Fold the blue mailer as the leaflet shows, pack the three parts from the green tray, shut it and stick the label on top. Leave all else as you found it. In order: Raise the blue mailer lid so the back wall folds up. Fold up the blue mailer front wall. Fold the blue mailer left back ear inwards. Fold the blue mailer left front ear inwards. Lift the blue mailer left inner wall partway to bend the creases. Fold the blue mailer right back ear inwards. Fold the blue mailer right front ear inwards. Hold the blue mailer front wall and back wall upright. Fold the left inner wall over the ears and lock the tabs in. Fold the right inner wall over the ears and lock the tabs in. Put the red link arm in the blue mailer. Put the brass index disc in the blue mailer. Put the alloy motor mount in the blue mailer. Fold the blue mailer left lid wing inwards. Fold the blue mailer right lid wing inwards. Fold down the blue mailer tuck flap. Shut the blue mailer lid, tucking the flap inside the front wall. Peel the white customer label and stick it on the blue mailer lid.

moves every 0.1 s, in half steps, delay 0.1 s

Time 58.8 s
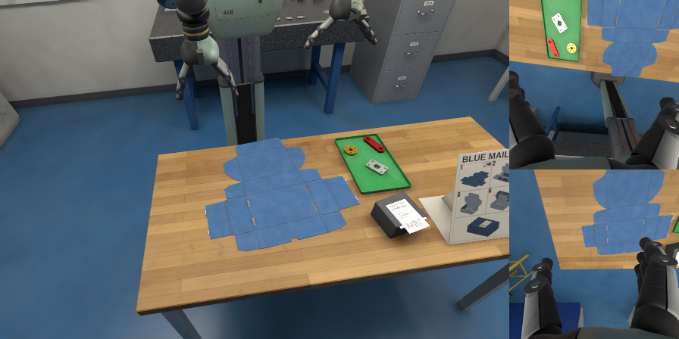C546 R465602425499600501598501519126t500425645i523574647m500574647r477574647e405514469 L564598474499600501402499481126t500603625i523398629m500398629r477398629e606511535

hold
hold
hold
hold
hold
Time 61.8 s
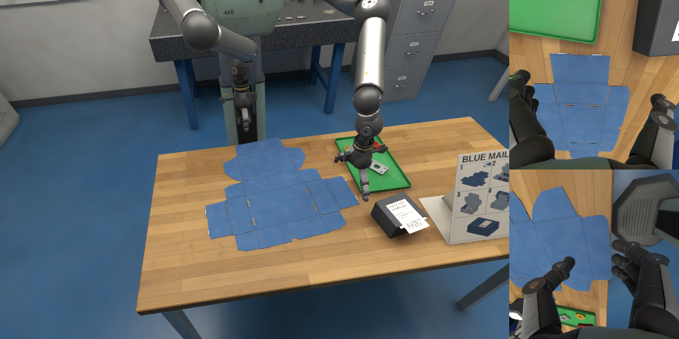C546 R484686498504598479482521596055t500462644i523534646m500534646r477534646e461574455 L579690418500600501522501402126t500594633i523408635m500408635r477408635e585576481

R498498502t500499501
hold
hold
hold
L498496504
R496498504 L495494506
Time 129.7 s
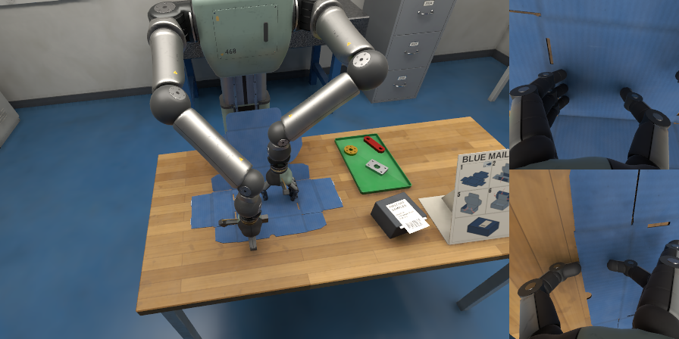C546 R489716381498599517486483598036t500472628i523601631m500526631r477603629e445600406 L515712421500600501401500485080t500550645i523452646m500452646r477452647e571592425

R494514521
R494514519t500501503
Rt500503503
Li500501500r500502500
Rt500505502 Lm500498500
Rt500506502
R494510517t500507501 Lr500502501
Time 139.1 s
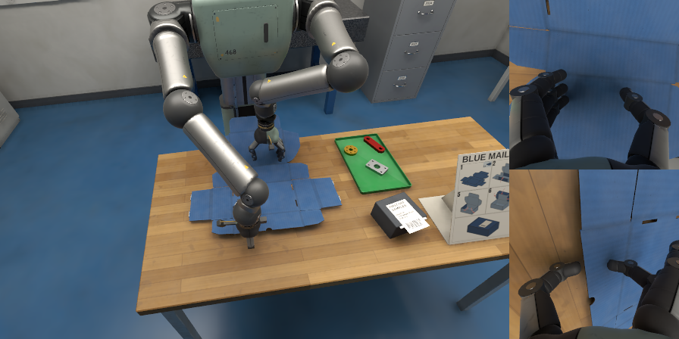C546 R487714384496594534489465593035t500473629i523603629m500526631r477601631e451604408 L505697460500600500401500488080t500549645i523452646m500452647r477452647e557590422

R493500523
R495500524 L500498502
R498498522
R500498514
hold
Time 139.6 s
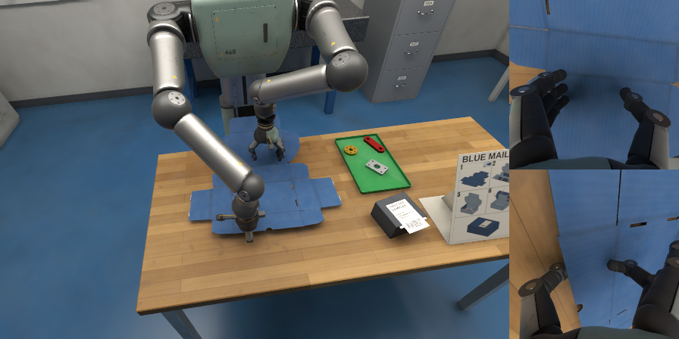C546 R486714390496594534488465593035t500473629i523603629m500526631r477601631e445603406 L505697460500600500401500488080t500549645i523452646m500452647r477452647e557590422

hold
hold
L501488490
L503474476
L507466460
L508466447e538454502
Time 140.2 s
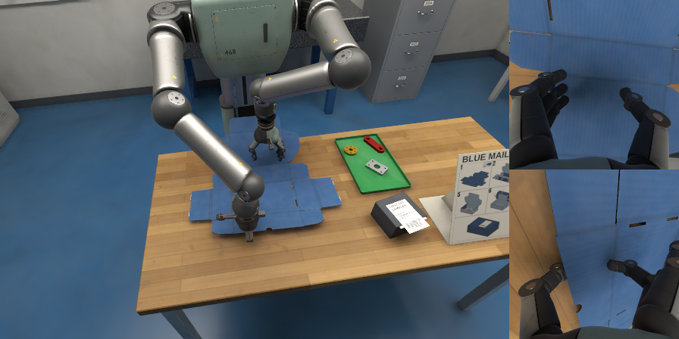C546 R486714390496594534488465593035t500473629i523603629m500526631r477601631e444603406 L506695457500600500401500488080t500549645i523452646m500452647r477452647e559587422

L511482437e540466505
L514502433e536484506
L517520438500500498500
L519532440
L517538442500500498500
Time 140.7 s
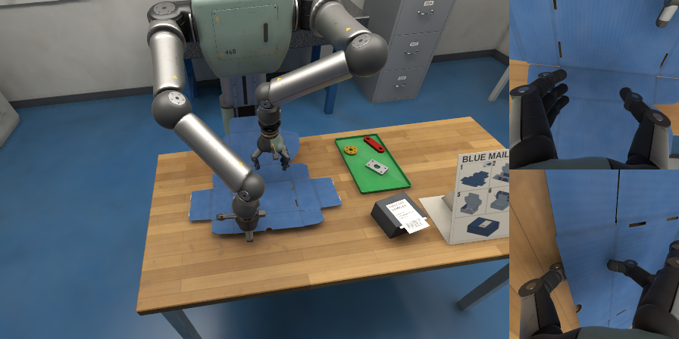C546 R486714390496594534488465593035t500473629i523603629m500526631r477601631e445603406 L509693440501600500401501488080t500549645i523452646m500452647r477452647e567581423

L516538445500500496500
L516544451
R498498504 L512550461
L508546479
L503540492
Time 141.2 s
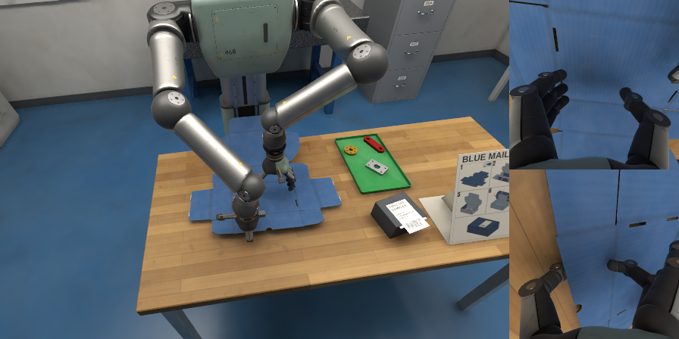C546 R486714390496594534488465593035t500473629i523603629m500526631r477601631e444603406 L513705425503600501401503488080t500549645i523452646m500452647r477452647e569587424

L500534502
L500526504
L500522504
L502524504
L502524504t500502501
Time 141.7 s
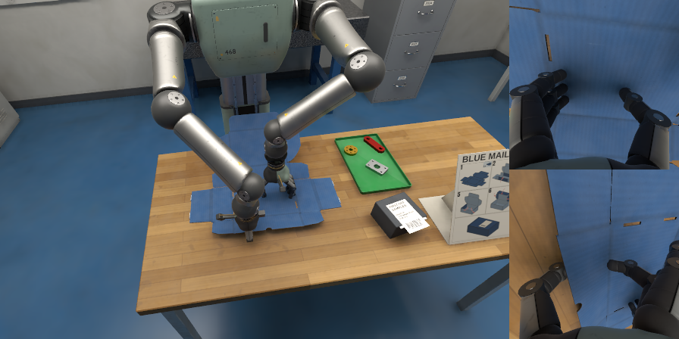C546 R486714390496594535488465593036t500472630i523603629m500526631r477601631e444603406 L513712424502600500401502488079t500548644i523452646m500452647r477452647e569592425

Rt500502498 L502524504501500494500
Lt500503501
Rt500503498 Lt500503502i500501500
R500496502498500500500 Lt500504502
R495486506488502499500
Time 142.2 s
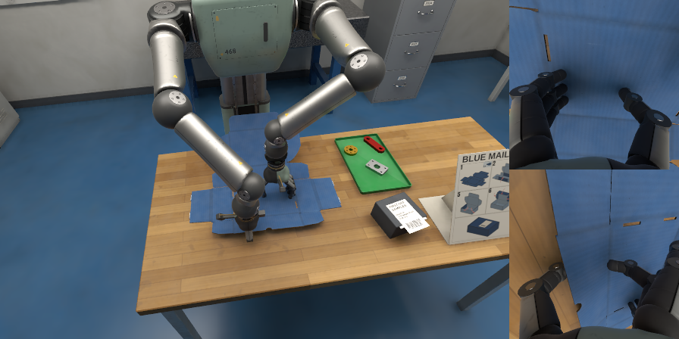C546 R486714390496594534488465593036t500472629i523603629m500526631r477601631e445603407 L513712424501600500401501488079t500548644i523452646m500451646r477451646e569592425

R493474511476506497500t500503498 Lt500505502m500502500r500501501
R492464519472504497500
R493460527474502497500t500504498 Lt500505502
R494464534480502496500 Lt500506502
R496470538488500497500t500505497
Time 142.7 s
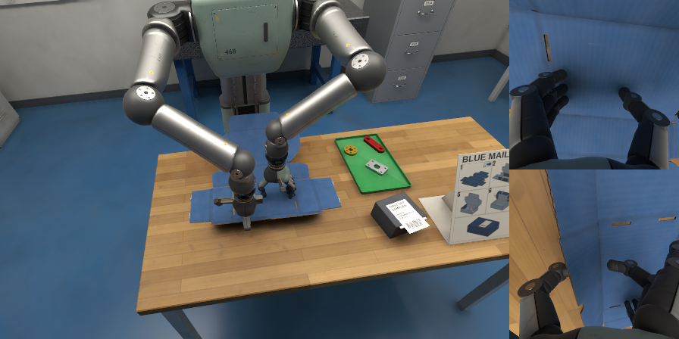C546 R485707395498599515490485598037t500471630i523603629m500526631r477601631e429598404 L513712424500600500401500488078t500548645i523452646m500452646r477452646e570592425

R495476540 Lt500507501m500500501
R495480542 Lm500499500
R495488546t500505497 Lr500501501
R495496548t500505497 Lt500508500
R495504548t500505498e494502501
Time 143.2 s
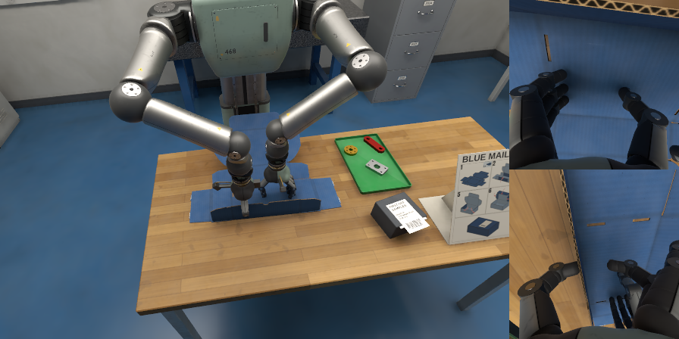C546 R484703405499599511490489599036t500472629i523603629m500526631r477601631e421596404 L513712424500600500401500488078t500548646i523452646m500452646r477452647e570592425

R495510544t500505498 Lt500508500
R497508528 Lt500508500
Rt500505499 Lt500509500
R497502506
hold
